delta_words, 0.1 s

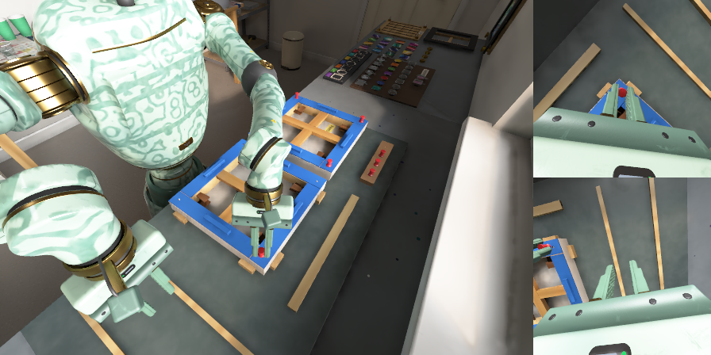R -166 403 101, 17 98 -13, -56 -2 -83, 27. L -6 470 208, -3 91 -42, -100 1 9, 13. Base. Camera 562, 1 76 65, 100 -1 0

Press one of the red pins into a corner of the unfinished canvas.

R right 0 L down 4 away 2 tipaway 0 close 13 B500500500
